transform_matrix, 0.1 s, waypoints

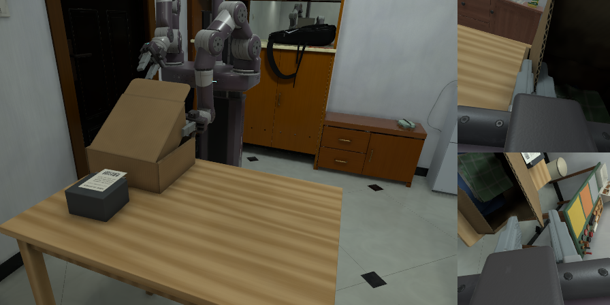R 409 -87 308, 84 13 -53, 55 -25 80, 37. L 514 122 146, 100 6 1, 6 -99 8, 7. Base. Camera 1381 616 510, -86 -32 -41, -36 93 4
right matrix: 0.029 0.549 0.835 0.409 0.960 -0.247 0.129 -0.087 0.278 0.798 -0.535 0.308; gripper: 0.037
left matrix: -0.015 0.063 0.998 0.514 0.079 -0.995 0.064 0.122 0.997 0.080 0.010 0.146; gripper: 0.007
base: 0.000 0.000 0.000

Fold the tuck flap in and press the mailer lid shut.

right matrix: 0.002 0.583 0.812 0.423 0.987 -0.133 0.093 -0.067 0.162 0.801 -0.576 0.321
left matrix: -0.005 0.062 0.998 0.514 0.084 -0.995 0.062 0.121 0.996 0.084 -0.001 0.146; gripper: 0.005
